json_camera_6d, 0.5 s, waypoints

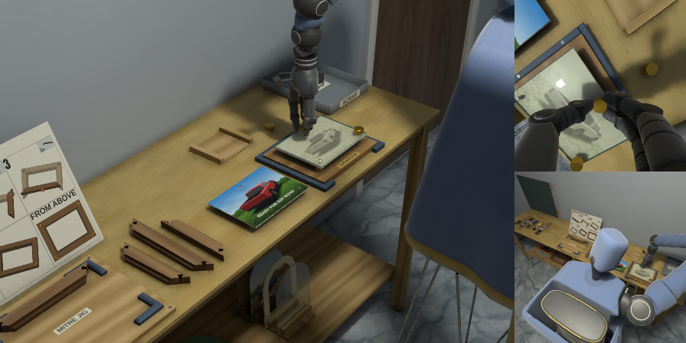R 123 -127 2294, 0 83 56, -24 -55 80, 13, tips 0 -22 176, 15 13 178, -15 14 178. Base. Camera 1253, 0 -83 -56
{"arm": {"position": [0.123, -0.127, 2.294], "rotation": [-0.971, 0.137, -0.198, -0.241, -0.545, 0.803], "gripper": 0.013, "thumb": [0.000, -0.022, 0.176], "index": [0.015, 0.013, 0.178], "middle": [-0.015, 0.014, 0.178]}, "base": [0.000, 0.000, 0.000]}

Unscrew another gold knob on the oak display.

{"arm": {"position": [0.124, -0.128, 2.294], "rotation": [-0.994, 0.057, -0.089, -0.106, -0.562, 0.821], "gripper": 0.021, "thumb": [0.000, -0.027, 0.177], "index": [0.015, 0.018, 0.178], "middle": [-0.015, 0.019, 0.179]}, "base": [0.000, 0.000, 0.001]}
